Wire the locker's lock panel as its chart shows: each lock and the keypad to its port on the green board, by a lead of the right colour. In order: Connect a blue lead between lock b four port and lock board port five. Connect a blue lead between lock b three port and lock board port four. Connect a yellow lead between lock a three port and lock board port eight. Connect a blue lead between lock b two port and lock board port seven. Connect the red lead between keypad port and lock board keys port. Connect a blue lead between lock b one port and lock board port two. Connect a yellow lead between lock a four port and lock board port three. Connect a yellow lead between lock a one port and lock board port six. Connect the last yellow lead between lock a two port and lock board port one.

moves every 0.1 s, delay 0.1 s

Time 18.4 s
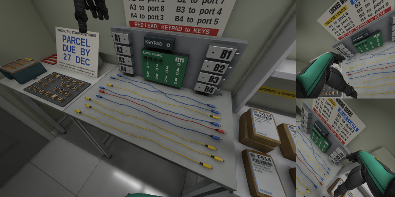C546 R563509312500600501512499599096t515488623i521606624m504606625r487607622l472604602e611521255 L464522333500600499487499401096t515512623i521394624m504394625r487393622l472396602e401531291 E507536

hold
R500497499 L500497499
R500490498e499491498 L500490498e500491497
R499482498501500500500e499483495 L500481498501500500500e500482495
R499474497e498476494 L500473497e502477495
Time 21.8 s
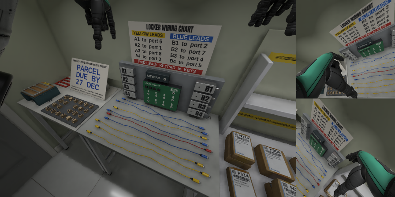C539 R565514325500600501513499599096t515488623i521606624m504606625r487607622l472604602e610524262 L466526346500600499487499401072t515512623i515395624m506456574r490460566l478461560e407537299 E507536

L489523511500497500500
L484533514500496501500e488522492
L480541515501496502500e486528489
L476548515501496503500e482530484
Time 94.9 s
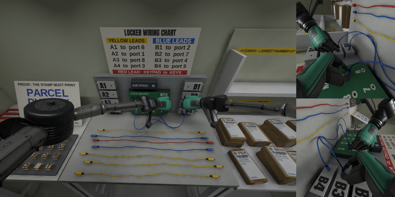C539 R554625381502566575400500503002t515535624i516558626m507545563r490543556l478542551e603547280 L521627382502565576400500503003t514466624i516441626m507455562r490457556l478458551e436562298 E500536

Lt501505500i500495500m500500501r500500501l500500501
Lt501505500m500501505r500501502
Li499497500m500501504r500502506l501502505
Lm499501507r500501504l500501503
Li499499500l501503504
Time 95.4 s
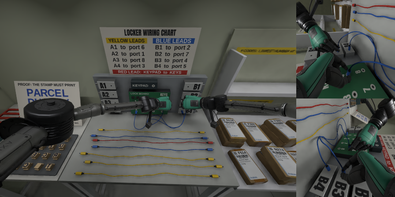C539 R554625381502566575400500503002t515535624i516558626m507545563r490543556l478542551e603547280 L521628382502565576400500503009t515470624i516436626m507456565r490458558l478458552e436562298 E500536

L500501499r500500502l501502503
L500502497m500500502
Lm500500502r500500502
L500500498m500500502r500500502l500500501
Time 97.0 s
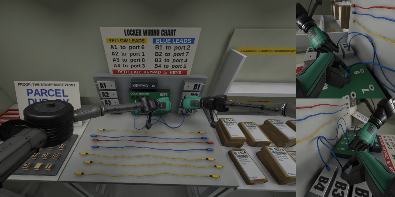C539 R554625381502566575400500503002t515535624i516558626m507545563r490543556l478542551e603547280 L521628381502565576400500503010t515471624i515435626m506457574r490460566l479461560e435563298 E500536

Li501506500
Lt500496500i501507500
Lt500496500i501506500
Lt500499500i500503499
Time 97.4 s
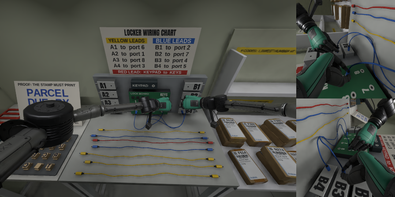C539 R554625381502566575400500503002t515535624i516558626m507545563r490543556l478542551e603547280 L521628381502565576400500503003t515466624i516441626m506457574r490460566l479461560e435563298 E500536

Lt501496498i501505497m500500499r500499499l500500499
Rt502511496i502487495 Lm500500497r500500497l500500497
Lt500493498i501508498
Lm500500497r500500497
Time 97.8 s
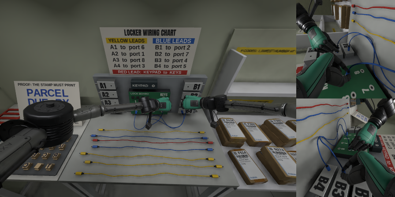C539 R554625381502566575400500503002t515535624i516558626m507545563r490543556l478542551e603547280 L521628381502565576400500503002t515466624i516442625m506457573r490460565l478461558e435563298 E500536

Lm500500497l501499498
Lt501494499r500499498
hold
hold
Lt501490497i502510497m500500499l500500499
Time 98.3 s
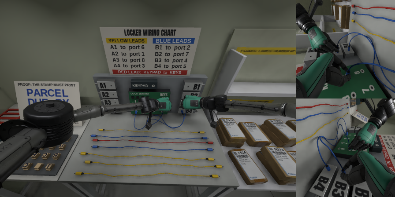C539 R554625381502566575400500503002t515534624i516557626m507545563r490543556l478542551e603547280 L521628381502565576400500503001t515466625i516442626m506456569r491459561l479460555e435563298 E500536

L500499499t501487496i502513496m500500497r499499498l500500498
L501499500r499500497
L501498501m500500497l500499498
L501498502m500500497r500499497l500499498
L500498503
L500499504
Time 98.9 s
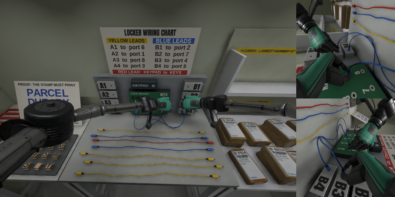C539 R554625381502566575400500503002t515534624i516557626m507545563r490543556l478542551e603547280 L521628381502565576400500503001t515465624i516443626m506456566r490459558l478459553e436562298 E500536

L499499505m500499499r500499499l500499499
L499499506
L498499506
L498499506
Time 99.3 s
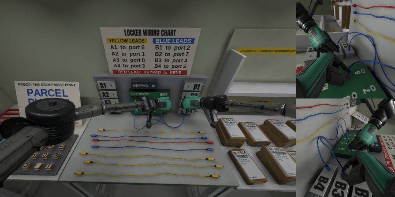C539 R554625381502566575400500503002t515534624i516557626m507545563r490543556l478542551e603547280 L522628382502565576400500503001t516465624i516443626m507455563r490457556l478458551e437561299 E500536

hold
L499499504
L499500501
L499500498
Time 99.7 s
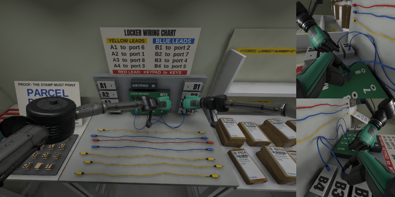C539 R554625381502566575400500503002t515534624i516557626m507545563r490543556l478542551e603547280 L521628382503565576400500503001t517465624i516443626m507455563r490457556l478458551e437561299 E500536

L499500497
L499500496
hold
Li502514495
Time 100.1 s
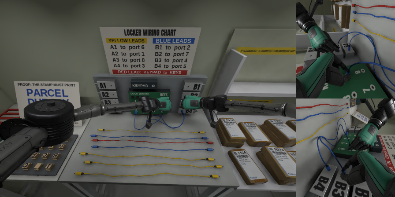C539 R554625381502566575400500503002t515534624i516557626m507545563r490543556l478542551e603546280 L521628381502565576400500503001t515465624i516443626m507455563r490457556l478458551e436562298 E500536

hold
hold
L500499499
hold
hold
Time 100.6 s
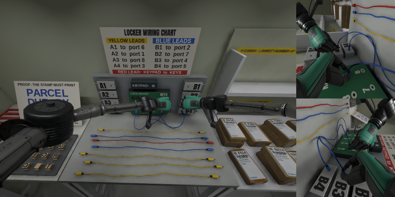C539 R554625381502566575400500503002t515534624i516557626m507545563r490543556l478542551e603546280 L521628381502565576400500503001t515465624i516443626m507455563r490457556l478458551e436562298 E500536

hold
Rt501508498i501492497 Lt501492498i502509497
Rt500502500i500498500 Lt500498500i500502500
Rt500499500i500501500 Lt500501500i500499500
Rt500499500i500501500 Lt500501500i500499500
Rt501498499i500502499 Lt500502499i500498499
Rt501498500i500502500 Lt500502500
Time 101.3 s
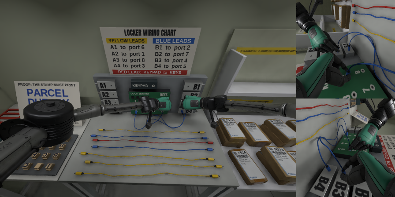C539 R554625381502566575400500503005t514532625i516559626m507545563r490543556l478542551e603547280 L521628381502565576400500503004t514467625i516441627m507455563r490457556l478458551e436562298 E500536

Rt500494500i499507500m500500502r500499502l500499501 Lt500506500i499492499m500500502r500501502l500501501
Rt500495500m500497504r501496504l500499504 Lm500501505r500501504l501502505
Rt500497500m500499505r500499505l500499503 Lt500503500i499495500m500501504l500502503
Rm500497505r500499503l501499505 Lt501501500i500499500m500501506r500501506l501502505
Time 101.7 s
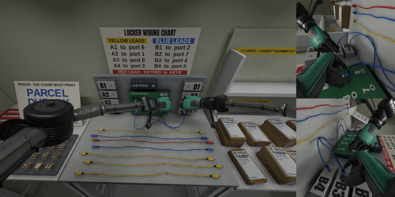C539 R554625381502566575400500503012t515528624i515564626m507544565r490542558l478541552e603546280 L521628381502565576400500503011t514471625i515435626m507456565r490458558l478459553e436562298 E500536

R500499499m499500506r500501505 L500499498m500499504r500501505l500500503
R500498495l500500503 L500498493m500499504r500501505
R500495489m499501504l500500502 L500496486m500500502r500500502l500500502
R499492481m500500502r500500502 L500492476m500500502r500500502l501501502
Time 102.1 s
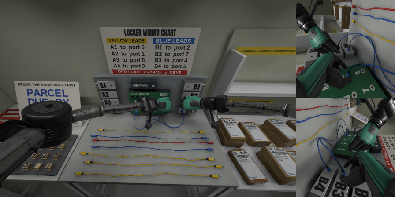C539 R554625380502566575400500503012t515527624i515567626m506543571r490541563l478540557e603546279 L521628380502564576400500503013t515472625i515434626m507456571r490459564l478460557e434563298 E500536

R499491475500502500500m500501502 L500489467500499500500r500500501
R498492474500508500500r500499501l501500501 L500488458500497500500m499500502
R497493475500514500500r500499501 L498489454500493500500
R497494476500517500500l500499501 L492491457501487500500
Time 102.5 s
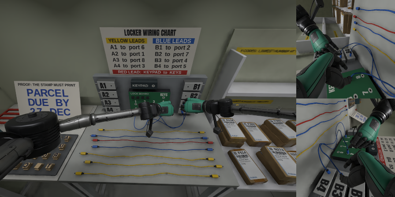C539 R553622371505566575400500507013t515527624i515567626m506543574r490541565l478540559e609543273 L521624368501565576400500502013t515472625i515434626m507456573r490460566l479461559e425569294 E500536

R497495477501518500500 L484494466501482499500
R498496478501518500500 L473499478501480499500e486519483
R499497479501518499500 L462503487501480500500e483513485
R501497482501518499500 L456505492501480500500e481510485
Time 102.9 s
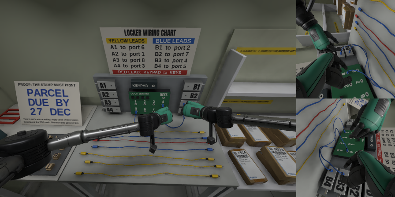C539 R553619361525565571406499534013t515527624i515567626m506544574r490540566l478539560e614545267 L512621353483564575403501477013t515472625i515434626m506456574r490460566l479461559e418579287 E500536

R503500484501518500500l501500500 L454506494500479500500e482509484
R507501488501518500500 L453506495500479500500e483507484
R510505491501518500500 L453506495500480500500e484505485
R513507495501518500500 L453507495501480500500e484505486
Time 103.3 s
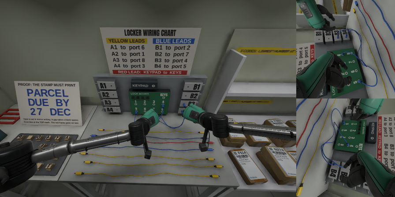C539 R555619355541565565416499554013t515527624i515567626m506544574r490540566l479539560e615547264 L495623351466564569411502454013t515472625i515434626m506456574r490460566l479461559e410582280 E500536

R516509498501519500500 L453506496501480500500e486504487
R518510499500519499500 L453506499500479500500e488503489
R519509500500518499500 L453506503500480500500e490501491
R520510500501518500500 L453506506500480500500e492500492
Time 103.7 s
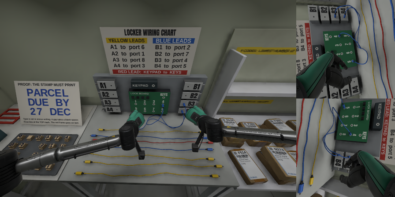C539 R563623353558564551435498576013t515527624i515567626m506544574r490540566l479539560e613550267 L473625349446563556430503429013t515472625i515434626m506456574r490460566l479461559e404583275 E500536

R519510500501518500500 L453506509500480500500e493499494
R519511501501518500500 L453505511501480500500e495499496
R517512501501518499500 L453506511501480500500e496499497
R515514501501519499500 L452505511500480500500
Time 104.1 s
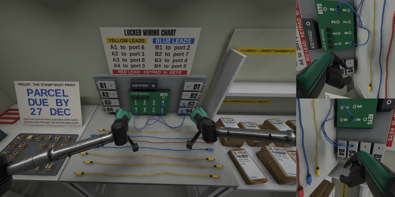C539 R570627353567564538453497588013t515527624i515567626m506544574r490540566l479539560e611553270 L456627352435563542449504414013t515472625i515434626m506456574r490460566l479461559e400583272 E500536

R512515502501518500500 L452505511500480500500
R509517502500518500500 L454507510501480500500
R506518502501518500500 L460511509501480500500
R503521502501518500500 L470520508501481500500
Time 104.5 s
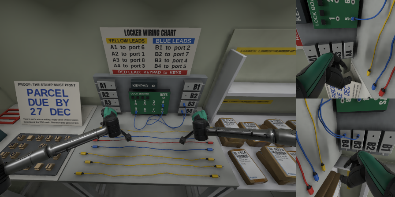C539 R576634353575564517481496598013t515527624i515567626m506544574r490540566l479539560e605558275 L434630356425563520478505402013t515472625i515434626m506456574r490460566l479461559e399583271 E500536

R501523502501516500500 L481530506500485500500
R500523502500512499500e478514513 L491535503500491500500e516510505
R500522501500507500500 L498533501
R500516501 L500524500
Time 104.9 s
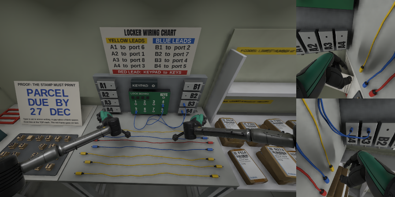C539 R577643353577563502501495600013t515527624i515567626m506544574r490540566l479539560e596565281 L427642357423563506497505400013t515472625i515434626m506456574r490460566l479461559e405586272 E500536

R500511499 L501515499
R500505499 L501506499
hold
hold
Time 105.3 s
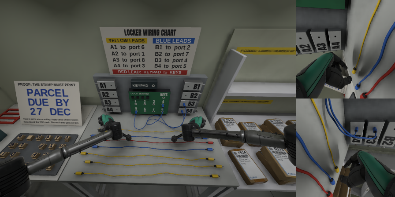C539 R577647353577564501502495600013t515527624i515567626m506544574r490540566l479539560e593567282 L427647357423563506497505400013t515472625i515434626m506456574r490460566l479461559e407589272 E500536

hold
hold
L500500501
hold
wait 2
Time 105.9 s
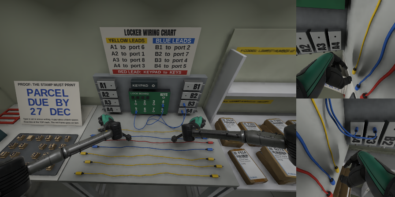C539 R577647353577564502502495600013t515527624i515567626m506544574r490540566l479539560e593567282 L427648357423563506496506400013t515472625i515434626m506456574r490460566l479461559e407589272 E500536

R499503501 L500502500
R499506501 L500506501
R499512501 L500512501
R500515501 L500516501
R499514500 L500514500
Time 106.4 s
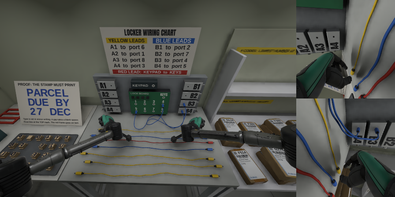C539 R577650353577564502502495600013t515527624i515567626m506544574r490540566l479539560e592569282 L427650358423563506497506400013t515472625i515434626m506456574r490460566l479461559e409589272 E500536

R499510500 L500509500
L500504500
hold
Rt503500500
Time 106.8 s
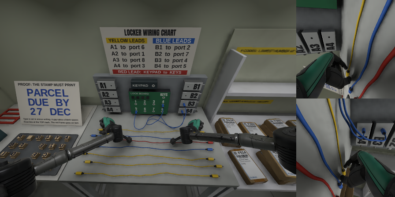C539 R576654353577563502502495600012t513528624i515567626m506544574r490540566l479539560e590571283 L427654358423563506496506400012t513472624i515434626m506456574r490460566l479461559e411591272 E500536

hold
Rt504500501 Lt503500500
Rt503504501i501493500 Lt502495500i500506500
R501501500
Rt503506500i501493500 Lt502495500i500506500
Rt502507499i501492499 Lt502494500i501506500
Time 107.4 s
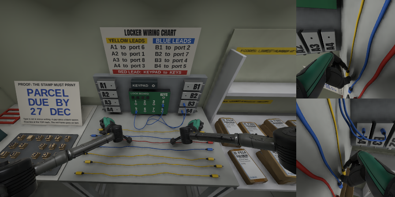C539 R576654353577563502502495600009t513529625i515563626m506544574r490540566l479539560e590571283 L427654358423563506496506400008t513470624i515438626m506456574r490460566l479461559e411591273 E500536

R501501500500500500500t502507499i501492499 Li501506500
Ri501492499 Lt502494500i501507500
Rt502502499i501495498 Lt502498500i501504499
Rt502504499i501494498m500500498r500500498l500501498 Lt502495498i501507497m500500498r500500498l500500499
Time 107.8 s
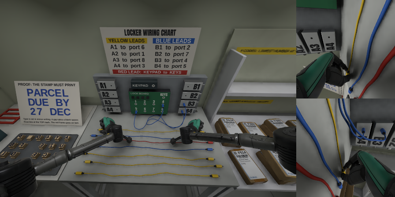C539 R577654353577563502502494600002t514534625i516559627m506544574r490540566l479539560e590571283 L427654358423563506496506400003t513466625i516442627m506456574r490460566l479461559e410591272 E500536

Rm500500497r500500497l500500497 Lm501500497r500500497l500500498
Rm500500497 Lt502492498i501509498l500500497
Rm500500497r500500497l500500498 Li501507499m500500497r500500497
hold
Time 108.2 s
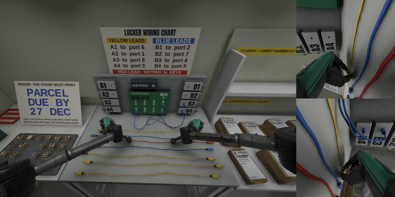C539 R577654353577563502502494600002t514534624i516558626m506544571r490540563l479539557e590571283 L427654358423563507496506400002t513467624i516443626m506456571r490460564l479461557e411591272 E500536

Li501507498m500500498r500499498l500499499
R500501499m500500498r500501499l500501499
R499498499 L500498500
R499493499500499500500 L500494500
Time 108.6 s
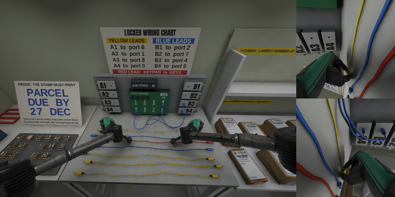C539 R577654353577563502502495600002t514534624i516558626m506544569r490541561l478540556e590571283 L427654358423563506496506400002t513466625i516443627m506456569r490459561l478460555e410591272 E500536

R497487500500497499500 L501489500500503500500
R496482499499493498500e509487500 L502486499500507500500
R492481497497489497500 L503484497500512501500
R489480497496485497500 L505482496500515501500
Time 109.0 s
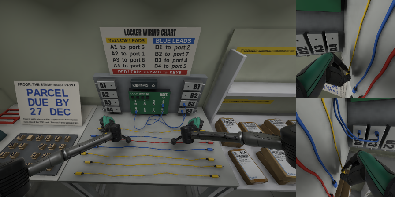C539 R575649353578562505497495600002t515534625i516558626m506544568r490541561l478540555e592569282 L428651358423563510492506400002t514466625i516443627m507456569r490459561l478460555e407589271 E500536

R484484497496484496500 L506482496499517501500
R481488497497483496500t500504498 L507483496499517500500
R477493497496483496500 L507483496500517500500e478484493
R476496496496483496500 L508483495500516501500
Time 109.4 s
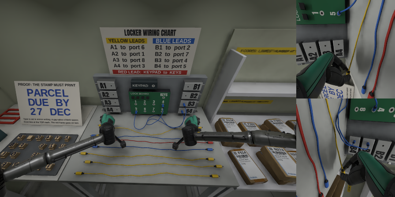C539 R569643353578559520475501597003t515533624i516557626m506544568r490541561l478540555e597564281 L430644357427563526470505405002t514466625i516443627m507456569r490459561l478460555e398585268 E500536

R474498496497483496500 L508483495500516501500
R474500495496483496500e498495504 L508484493500517501500
R474500496496483497500e497494505 L508484493500517500500
R474499496496484497500e497494504 L508484493499517500500
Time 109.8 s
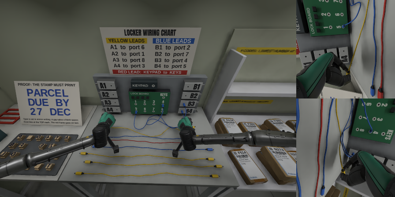C539 R559642352575556535453508588003t515533624i516557626m506544568r490541561l478540555e597562282 L434637356434562543449504414002t514466625i516443627m507456569r490459561l478460555e390579264 E500536

R474500496496484496500e497496504 L508484494499516501500
R474499497497483496500t499505499e497495504 L508484495500516501500
R474500496497483496500e497495504 L508486495500517501500
R474499496496483497500 L507484497500517500500
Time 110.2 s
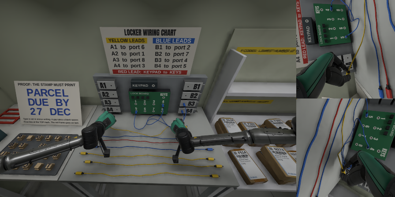C539 R548641351569554549435515574003t514533624i516557626m506544568r490541561l478540555e595560284 L438631354445562556430503428002t514466625i516443627m507456569r490459561l478460555e384572260 E500536

R474500496496483497500 L507488498499517500500t500492498i501508498m500500499r500500499l500500499
R475500497496483496500 L506490501500517500500
R476500499496483496500 L505493505500517501500
R477499502496483497500 L503495509499516501500
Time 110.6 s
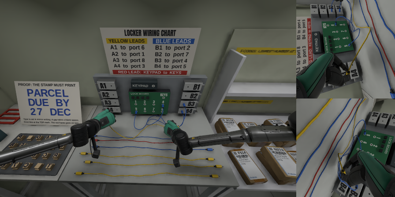C539 R536642350557553563419524553002t513533624i516557626m506544568r490541561l478540555e594558286 L442625354462561569414503450002t513466625i516443627m507456568r490459561l478460555e379566258 E500536

R480500506496483497500e494490507 L503497512499516501500
R482501509496483496500e492489508 L502499514500517500500
R485502514496483496500e491489508 L502501516500517500500
R487502519496483497500e490489508 L502501517500517500500
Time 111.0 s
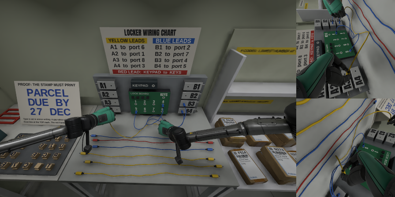C539 R527642353544554572410531531002t513533624i516557626m506544568r490541561l478540555e591554288 L443624359478561576404501471002t513466625i516443627m507456568r490459560l478460555e378562259 E500536

R489503521496483497500e491493507 L502502518499517500500
R491502524497484497500t502504499e491495506 L501502519500517500500
R493502528497487497500e486495508 L499500522500514501500
R494501533498491498500e479494511 L499500523500511501500
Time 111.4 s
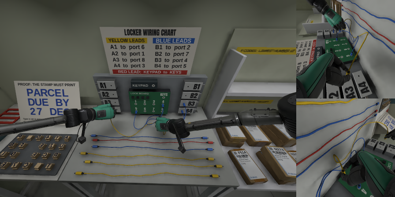C539 R522643362529556577407537509002t513533624i516557626m506544568r490541561l478540555e587551291 L445625366496561579400501494002t513466625i516443627m507456568r490459560l478460555e381553268 E500536

R495501533499495499500e477495511 L499500525499507501500
R498500529 L500501525
R499499522 L501500519
R500499513 L501500511
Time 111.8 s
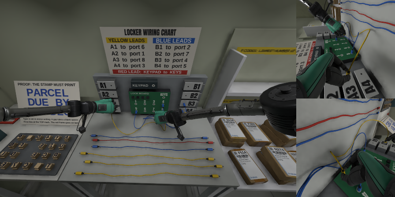C539 R521643375525557578408538502003t514533624i516557626m506544568r490541561l478540555e578549295 L445625377502561579400500503002t513466625i516443627m507456568r490459560l478460555e389545279 E500536

R500498506 L500499505
hold
hold
hold
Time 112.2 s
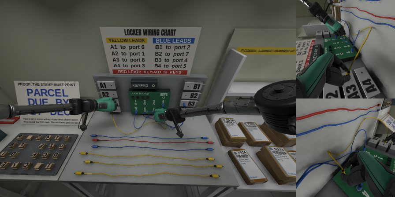C539 R521643377525557578408538502003t514533624i516557626m506544568r490541561l478540555e576549297 L445625379502562579400500502001t513466625i516443627m507456568r490459560l478460555e391545281 E500536

hold
hold
R501501499
hold
hold
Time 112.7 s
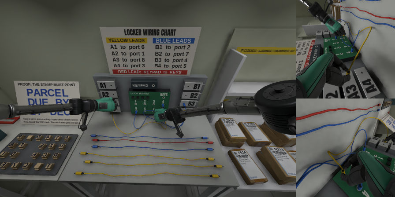C539 R521643377525557578408538502003t514533624i516557626m506544568r490541561l478540555e576549296 L445625379502562579400500502001t513466625i516443627m507456568r490459560l478460555e391545281 E500536

hold
hold
hold
R499500501500502501500 L501500501498501500500
R498499503501503501500 L501499503496501500500
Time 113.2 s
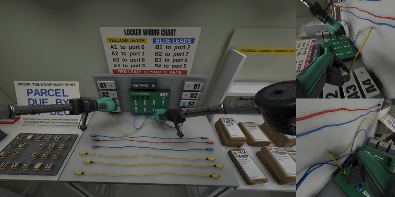C539 R521643377526557578408538503003t514533624i516557626m506544568r490541561l478540555e576549296 L445625379502562579400500502001t513466625i516443627m507456568r490459560l478460555e391545281 E500536

R497499504501504500500 L501498505495501500500
R497499504501504499500 L500499505495501500500
R498500504501503500500 L500500504
R499500504 L500499504
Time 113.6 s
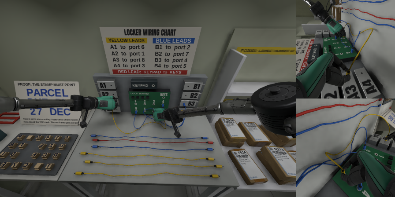C539 R520643378529556578408538507003t514533624i516557626m506544568r490541561l478540555e574550297 L445625380503566575400500504001t513466625i516443627m507456568r490459560l478460555e394542284 E500536

R500500504 L500500504
R500499503 L500499504
L500500502
hold
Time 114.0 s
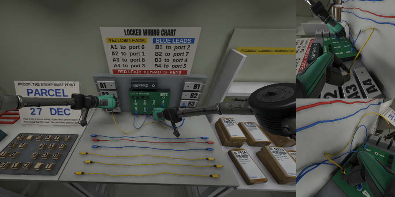C539 R520643380530556578408537509002t514533624i516557626m506544568r490541561l478540555e573551297 L445625382503567574400500504001t513466625i516443627m507456568r490459560l478460555e396541286 E500536

hold
Lt501490497i502510496
R500500501t502507499i501493498m500500499r500501499l500500499 Lt501488497i502512496m500500498r499499498l501499499
R500500502t502508498i501492497m500500498r499501498l500500498 L500500502t501489497i502511496m500500497l501499498
R500500504t502510498i502491497m500500497r499500497l500501498 L500500503t501492498i501508498
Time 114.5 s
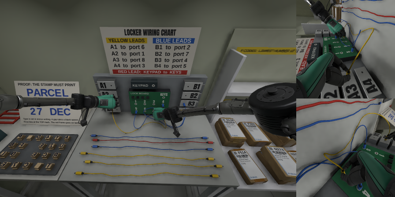C539 R520643380530555578408537509002t514533624i516557626m506544568r490541561l478540555e573551297 L445625382503567574400500504001t513466625i516444626m507456568r490459560l478460555e396541286 E500536

R501500506t502511497i502490496m500500497r500501497l501501498 L500500505m500500499
R501500507t501512497i502489496m500500497l500501498 L499500506t501490497i502510497
R501500507m500501498r500501498 L499501507t500489497i502511496
R501501508m500501498 L499501508t500488497i502512496m500499499r500499499l500500499e503505502
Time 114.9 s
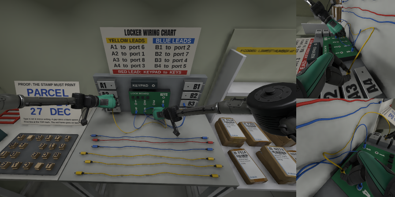C539 R520643382530556578408537509002t515533624i517556625m506544565r490542557l479541552e572551298 L445625383503567574400500504001t514466625i516443627m507456565r490458559l479459553e397542287 E500536

R502501510l500500499 L500501509t500487496i502513495m500499498r500499498e503506502
R502500510 L499500510t500486496i502514495e503505502
R502500509 L500501508l500499499e503504502
Lm500500499r500500499
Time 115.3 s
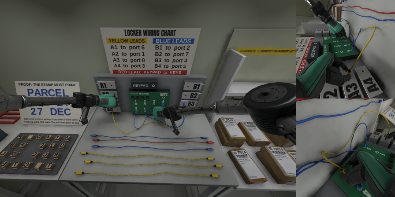C539 R520643383530556577408537509002t516534625i517555625m506545563r490543556l478542551e571551299 L445625385504567574400500504001t515465625i517444626m507455564r490457557l478459552e398543288 E500536

R502502505 L499501506
R502502502 L499501503
R502502499 L500501501
R502502497 L500501499
